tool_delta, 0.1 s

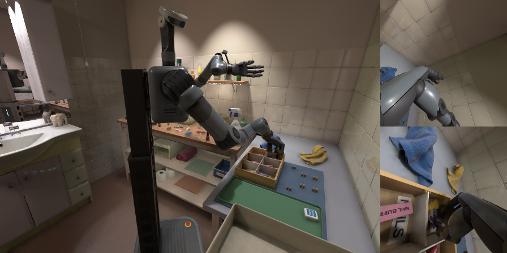R 496 495 891, 2 92 -39, 96 9 25, 10, tips 16 27 123, 25 62 124, 6 45 63, -14 42 56. L 367 -15 1001, 70 -14 -70, -71 -30 -64, 96, tips 17 13 122, 29 -106 123, 6 -107 125, -18 -107 121. Base. Camera 552, 0 32 95, 100 1 0

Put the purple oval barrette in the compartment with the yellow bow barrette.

R506502514500500500490t503514496i499487495m500500500r500500501 L500501500 B500500500
